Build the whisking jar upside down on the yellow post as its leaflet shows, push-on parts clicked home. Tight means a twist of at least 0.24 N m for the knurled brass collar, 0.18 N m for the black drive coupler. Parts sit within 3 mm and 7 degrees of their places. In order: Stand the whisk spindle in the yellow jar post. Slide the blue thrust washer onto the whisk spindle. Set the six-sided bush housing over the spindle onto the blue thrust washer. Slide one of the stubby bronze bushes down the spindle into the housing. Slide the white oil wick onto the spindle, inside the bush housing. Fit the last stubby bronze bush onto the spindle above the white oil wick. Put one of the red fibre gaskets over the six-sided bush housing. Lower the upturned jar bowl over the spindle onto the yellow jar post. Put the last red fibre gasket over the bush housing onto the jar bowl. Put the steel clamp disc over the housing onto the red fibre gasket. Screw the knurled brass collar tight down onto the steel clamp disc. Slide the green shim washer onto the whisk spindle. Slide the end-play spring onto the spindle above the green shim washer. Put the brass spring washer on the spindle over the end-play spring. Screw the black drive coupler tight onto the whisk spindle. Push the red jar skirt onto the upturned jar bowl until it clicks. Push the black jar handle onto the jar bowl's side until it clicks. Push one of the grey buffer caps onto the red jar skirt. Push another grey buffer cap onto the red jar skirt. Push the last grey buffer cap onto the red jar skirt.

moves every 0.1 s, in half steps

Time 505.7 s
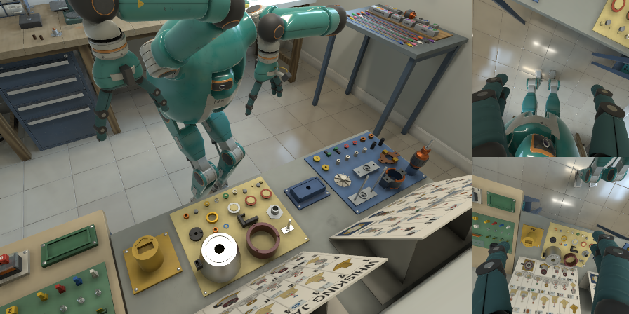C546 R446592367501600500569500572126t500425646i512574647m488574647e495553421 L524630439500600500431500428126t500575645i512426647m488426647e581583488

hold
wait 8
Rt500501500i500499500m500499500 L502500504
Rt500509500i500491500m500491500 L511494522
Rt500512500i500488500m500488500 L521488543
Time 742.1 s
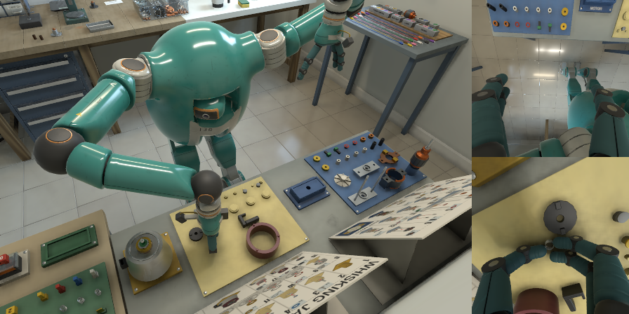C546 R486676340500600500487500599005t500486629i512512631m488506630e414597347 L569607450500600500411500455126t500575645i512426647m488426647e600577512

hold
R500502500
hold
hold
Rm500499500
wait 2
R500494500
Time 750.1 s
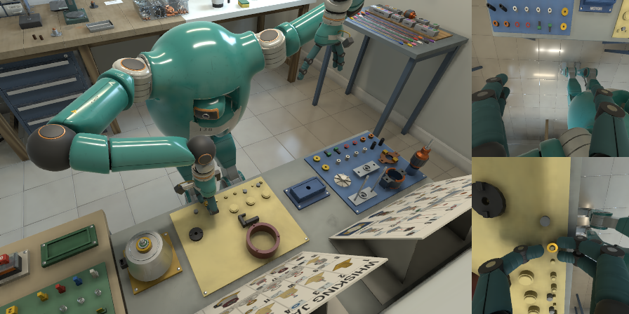C546 R481674366500600500454500589017t500482629i512517631m488517630e412596347 L569607450500600500411500455126t500575645i512426647m488426647e600577512

hold
Rt500505500i500496500m500496500
Rt500506500i500495500m500495500
Ri500495500m500495500
Rt500504500i500495500m500495500
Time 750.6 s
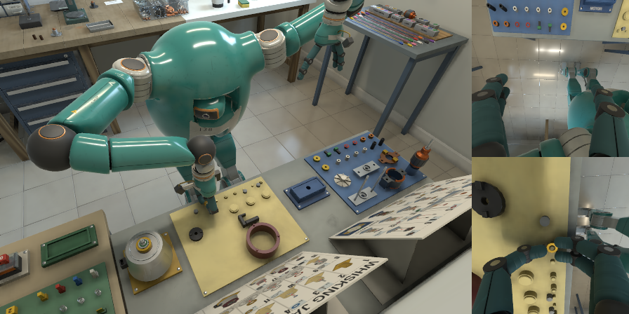C546 R481674366500600500454500589009t500487629i512513631m488513631e412596347 L569607450500600500411500455126t500575645i512426647m488426647e600577512

Rt500503500i500495500m500495500
Rt500498500i500495500m500495500
Ri500495500m500495500
Ri500495500m500495500
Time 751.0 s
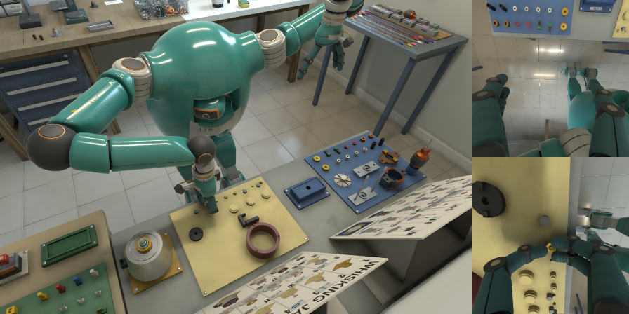C546 R481674366500600500454500589004t500487629i512508631m488508631e412596347 L569607450500600500411500455126t500575645i512426647m488426647e600577512

Rt500503499i500499499m500499499
hold
Rt500504499i500499499m500500499
hold
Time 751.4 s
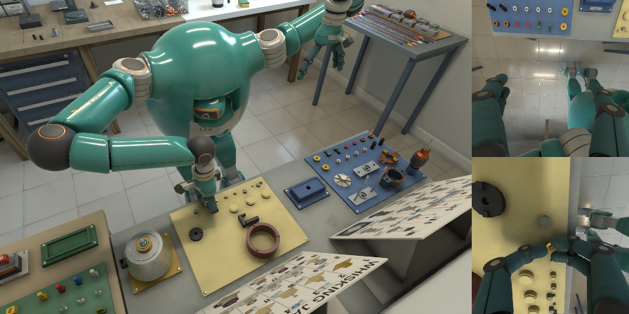C546 R481674366500600500454500589003t500488629i512509631m488508631e412596347 L569607450500600500411500455126t500575645i512426647m488426647e600577512

hold
R500492500
R498482498
R490466486
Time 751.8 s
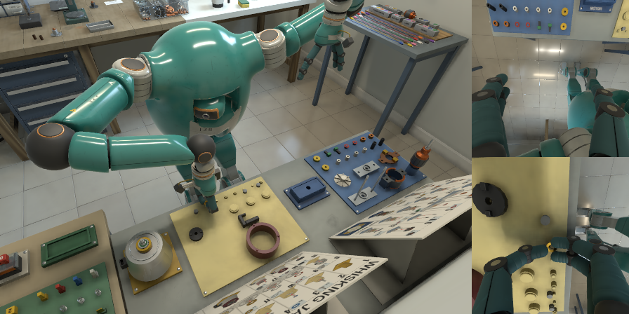C546 R481672366500600500454500589003t500488629i512509631m488508631e411595347 L569607450500600500411500455126t500575645i512426647m488426647e600577512

R477456473
R463450453
R452450439
R446450431
